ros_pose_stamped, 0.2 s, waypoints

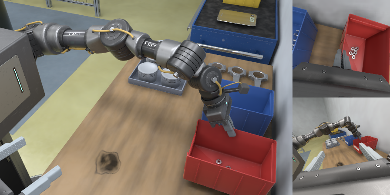R 454 -215 1229, 32 94 -7, 95 -32 6, 110. L 825 174 1046, 55 -1 -84, -1 -100 0, 3. Camera 759 -448 1671, -25 71 -66, 94 34 2
right_pose: {position: {x: 0.4541, y: -0.2152, z: 1.2292}, orientation: {x: -0.582, y: -0.443, z: -0.567, w: 0.379}}
right_gripper: {position: 0.1100}
left_pose: {position: {x: 0.8253, y: 0.1742, z: 1.0463}, orientation: {x: 0.958, y: -0.003, z: 0.286, w: 0.003}}
left_gripper: {position: 0.0029}

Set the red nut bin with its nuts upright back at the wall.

right_pose: {position: {x: 0.4529, y: -0.2147, z: 1.2296}, orientation: {x: -0.582, y: -0.443, z: -0.567, w: 0.379}}
left_pose: {position: {x: 0.8439, y: 0.1742, z: 1.0315}, orientation: {x: 0.957, y: -0.002, z: 0.291, w: 0.004}}
left_gripper: {position: 0.0000}
